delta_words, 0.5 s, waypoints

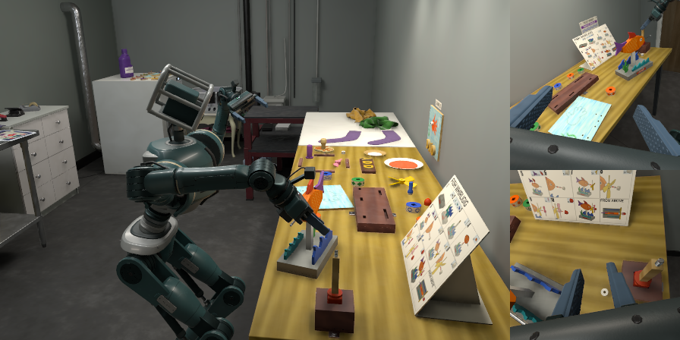R 151 496 1019, 69 71 12, 16 0 -99, 32. L -14 368 1851, 58 27 -77, -79 44 -44, 110. Base. Camera 709, -1 32 95, 100 3 0

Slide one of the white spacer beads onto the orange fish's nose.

R left 2 down 196 away 8 tipright 1 B500500500
